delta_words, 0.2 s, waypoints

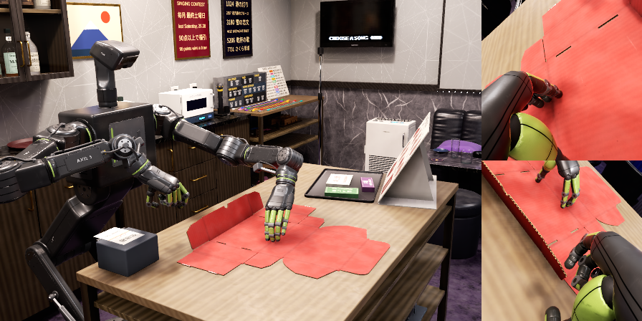R -219 476 1340, 1 99 17, 100 0 -8, 33, tips 17 14 111, 16 81 113, 6 43 79, -10 40 67, -21 39 60. L 89 577 1404, 1 100 -3, 40 2 92, 96, tips 12 10 123, 20 -101 126, 2 -105 124, -12 -103 122, -28 -102 104. Base. Camera 592, -1 25 97, 100 3 0

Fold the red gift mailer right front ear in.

R right 1 near 1 open 45t498478513i503521512m498543545r497536551l498519541 L left 2 down 17 away 5 tipaway 2 tipleft 1 close 1t502497501i500499500m502503502r500500500l500500500 B500500500
